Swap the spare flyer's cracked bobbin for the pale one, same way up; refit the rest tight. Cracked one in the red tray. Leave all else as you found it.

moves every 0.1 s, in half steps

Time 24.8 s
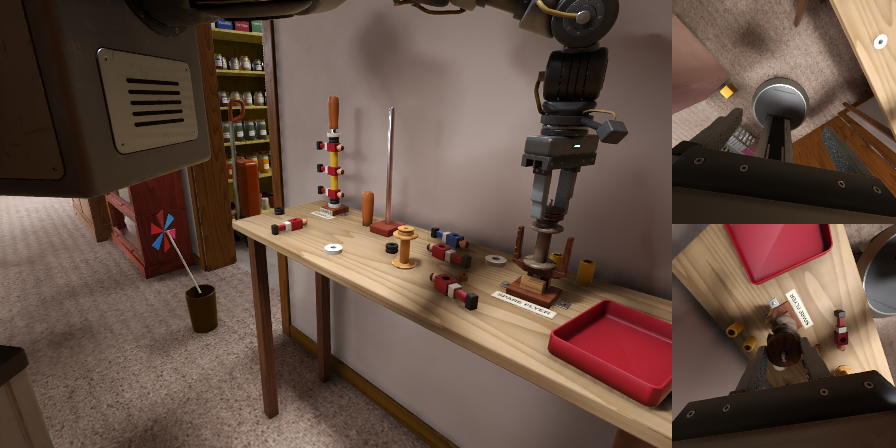C519 R588548392500600500413500450044e535452407 L419507402500600500599500484110e367402415

R500500500500380500500e498520506
R500500500500382500500e500502500
R500500500500380500500
R500500500500382500500e503496497
R500498500500382500500
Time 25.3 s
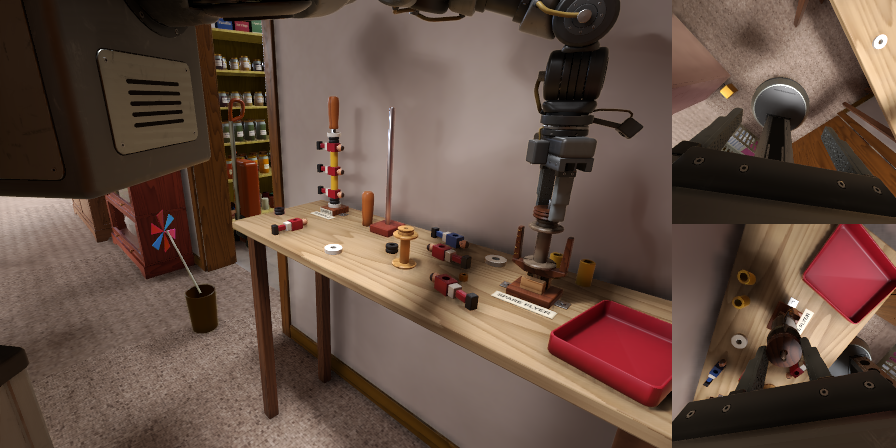C519 R588548392500600500498500400044e534455408 L419507402500600500599500484110e366402415

R500496500500382500500e501492498
R500494500500382500500
R500494500500410500500e500500500
R500494500500456500500
hold
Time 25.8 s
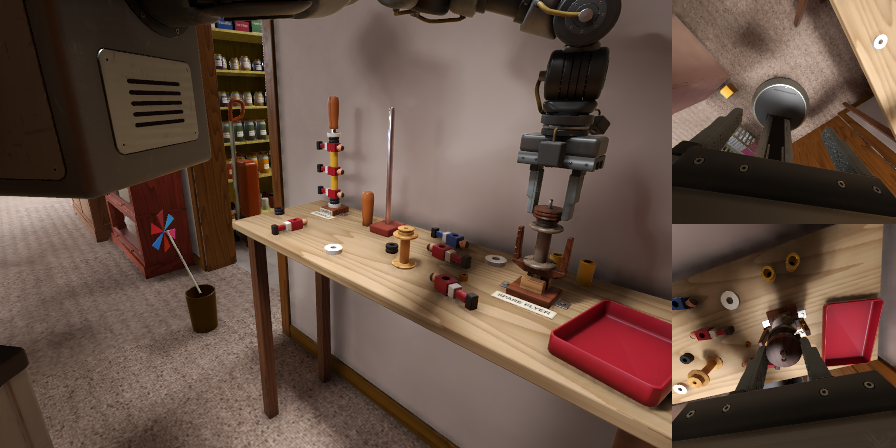C519 R588548392500600500563500423044e534455408 L419507402500600500599500484110e367402415

hold
R498498499
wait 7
R500498500500500500512
hold
hold
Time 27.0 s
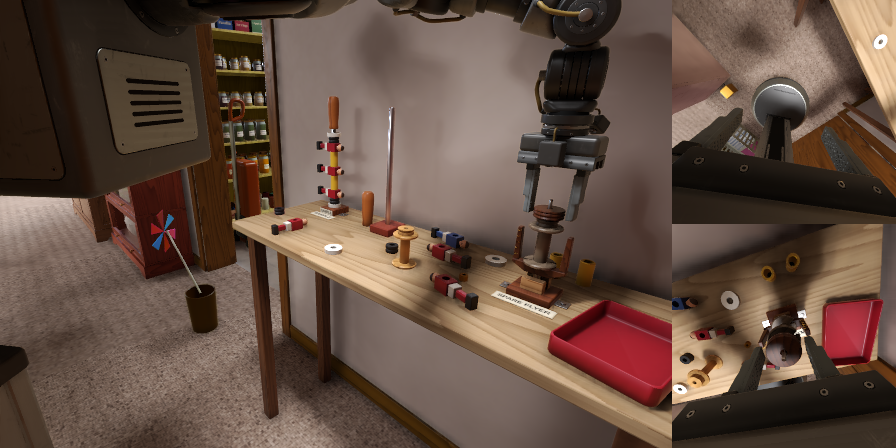C519 R588548392500600500563500423056e534455408 L419507402500600500599500484110e367402415

R498500499
hold
R500498500500518500500
R500496500500546500500
R500496500500578500500
R500498500500600500500
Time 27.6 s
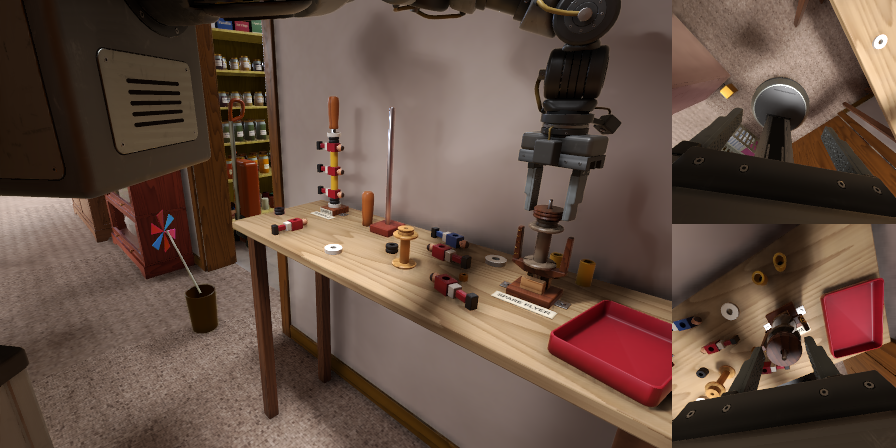C519 R588547392500600500539500408056e535453408 L419507402500600500599500484110e367402415

R500500500500612500500e507468487
R500500500500616500500
R498500499500618500500
R501500498500618500500
R500498500500618500500e510468482
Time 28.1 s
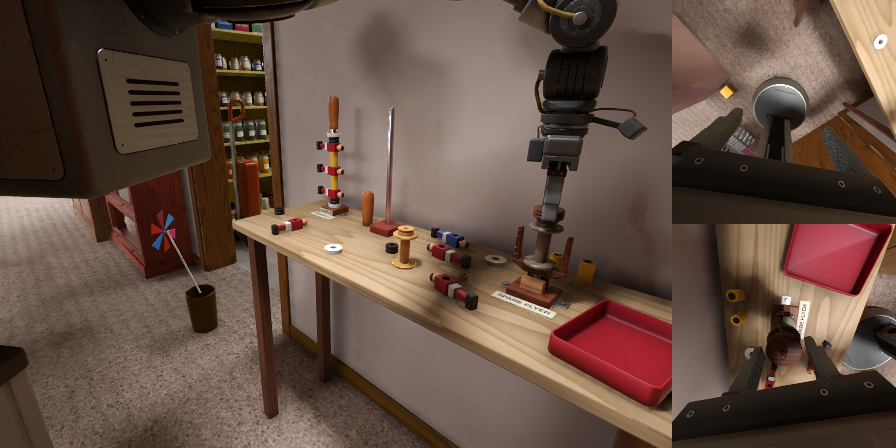C519 R588547392500600500443500418056e536446405 L419507402500600500599500484110e367402415

R500500500500614500500
R500500500500614500500
R498500499500616500500e512472479
R500498500500618500500
R498498499500616500500
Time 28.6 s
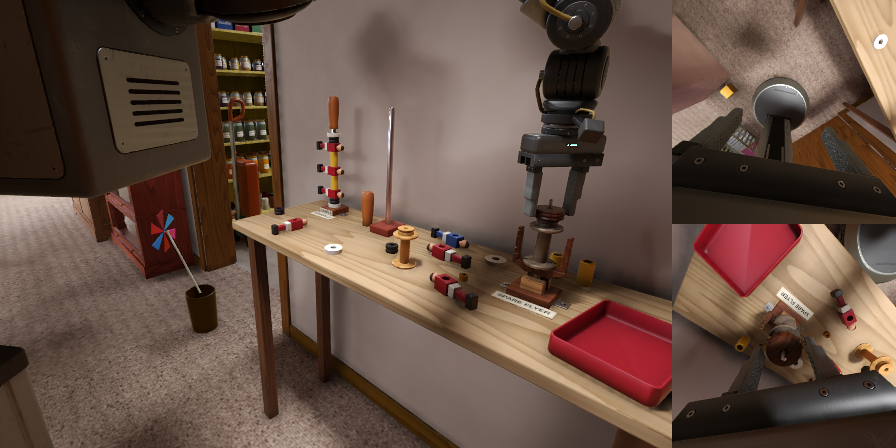C519 R588547392500600500400500504056e539439399 L419507402500600500599500484110e367402415

R500500500500616500500
R500502500500616500500e514474473
R500500500500618500500
R500500500500618500500
R500498500498618499500
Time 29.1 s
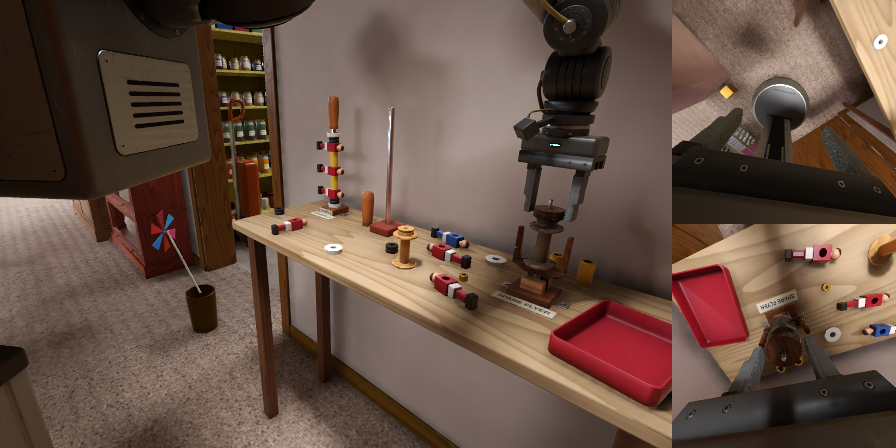C519 R588548392499600500451499587056e543433393 L419507402500600500599500484110e366402415

R498500499498616499500e517478470
R500500500500616500500
R500500500500618500500e510488482
R500500500500616500500e501498496
R500500500500616500500e497500501
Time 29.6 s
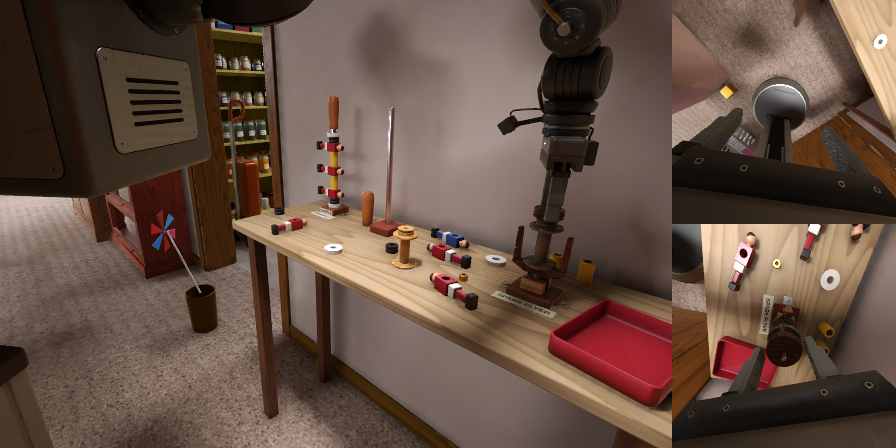C519 R588548391500600500549500587056e546429388 L419507402500600500599500484110e367402415

R499500502500616500500e500500500
R500500500500616500500e501498498
R500500500500616500500e499500502
R501500498500616500500
R500500500500618500500
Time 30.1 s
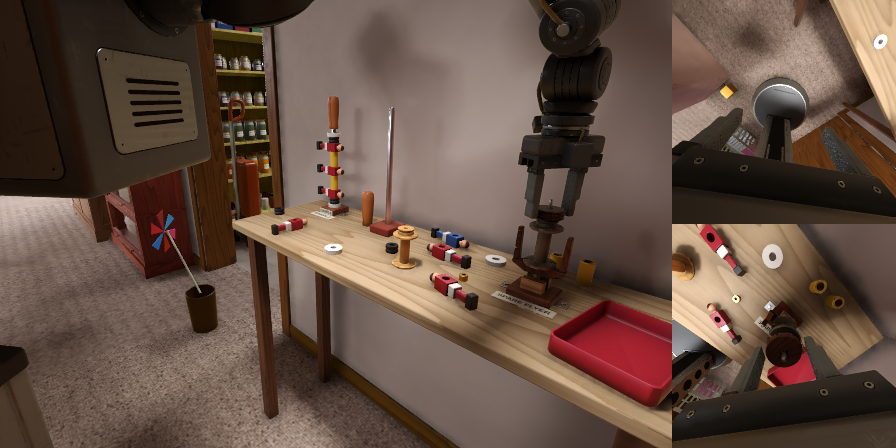C519 R588548392500600500600500505056e546429387 L419507402500600500599500484110e367402415

R498500499500616500500
R498500499500584500500
R500498500500540500500
R500500500
hold
